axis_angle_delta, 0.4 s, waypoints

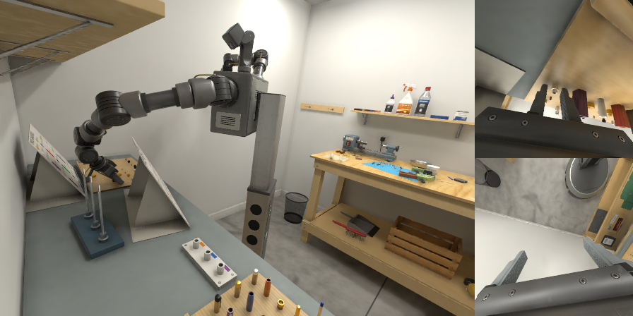R 360 -529 1316, 0 0 -100, 0 100 0, 110. L 537 324 887, -14 -60 -79, 97 -23 0, 26. Base. Camera -301 1072 1341, 29 -92 -28, -94 -33 9

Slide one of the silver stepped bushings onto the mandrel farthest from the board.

right position: 0.0 0.0 0.0
left position: 0.0 0.0 0.0; rotation: 0.68 -0.55 0.49 0.1; gripper: 0.9
base: 0.0 0.0 0.0
